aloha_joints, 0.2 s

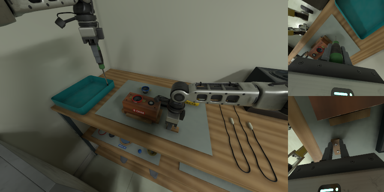R joints 85 38 -100 109 82 -79 3, 401 -126 873, 0 0 -100, 93 -36 0, 22. L joints 120 21 -114 50 -61 98 128, 567 209 1144, 1 -1 -100, 97 23 1, 29. Torso joints 412. Base. Head 0 40. Camera 125 1 1295, 77 1 -64, 1 -100 0
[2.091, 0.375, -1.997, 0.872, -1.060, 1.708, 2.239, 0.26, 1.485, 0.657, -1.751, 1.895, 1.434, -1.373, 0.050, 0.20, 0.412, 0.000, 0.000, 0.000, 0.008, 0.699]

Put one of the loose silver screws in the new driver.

[2.090, 0.376, -1.997, 0.875, -1.060, 1.705, 2.241, 0.00, 1.485, 0.657, -1.756, 1.895, 1.430, -1.368, 0.051, 0.20, 0.413, 0.000, 0.000, 0.000, 0.008, 0.699]
